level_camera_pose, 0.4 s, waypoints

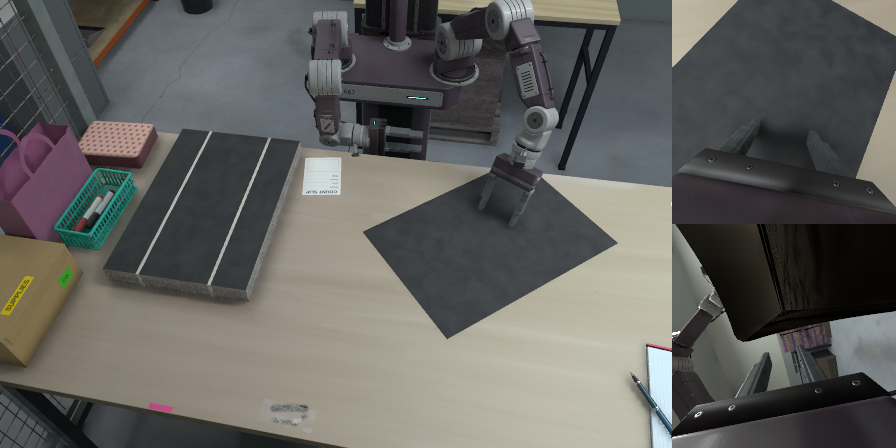R 195 1122 1261, 98 0 -20, 0 100 2, 44. L 371 1113 969, -29 90 -32, -74 0 67, 80. Camera 1891, -3 76 65, 100 4 0
R549781565598500480500600502044 L593778492471590468426500567080

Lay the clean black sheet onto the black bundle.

L608780505472591470426500567079
